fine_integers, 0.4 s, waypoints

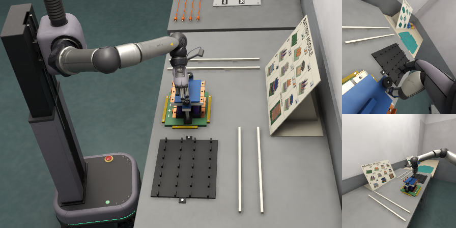R 501 -291 146, 0 -1 -100, -9 -100 1, 39, tips 13 13 104, 20 65 105, 5 65 105, -8 34 55. Base. Camera 450 -1626 1263, -1 74 -67, 99 -8 -9
50119,-29117,14584,31322,-1407,26,3941,1277,1265,10407,2009,6473,10528,504,6461,10506,-813,3420,5475,0,0,0

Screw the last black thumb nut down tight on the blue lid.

50116,-29173,15725,31363,-790,14,3592,1274,1717,10418,2010,6342,10516,502,6326,10504,-816,3417,5477,-9,-5,0
